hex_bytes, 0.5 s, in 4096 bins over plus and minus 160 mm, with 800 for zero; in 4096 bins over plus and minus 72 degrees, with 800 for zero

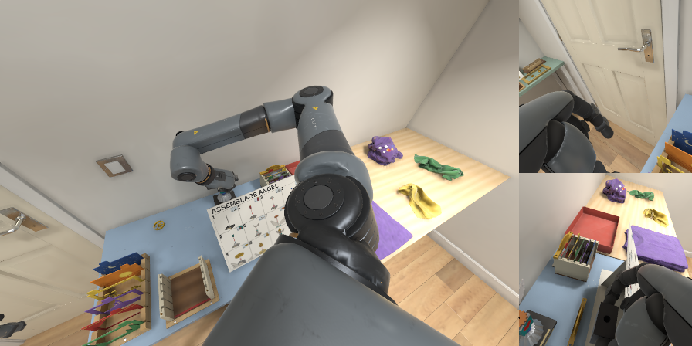R -141 488 424, -26 93 28, 95 19 27, 19, tips 17 22 108, 26 70 109, 6 45 64, -13 42 57. L -527 471 32, 6 96 28, 100 -4 -7, 26, tips 17 -17 123, 26 -75 125, 6 -43 75, -13 -40 66. Base. Head -55 45. Camera 802, 0 70 71, 100 0 0

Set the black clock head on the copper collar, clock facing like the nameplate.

BA2830BC87F580680CF62800800800800800800800800800800800800800800800800800800BB9800800800800800800800800800800800800800800800800800
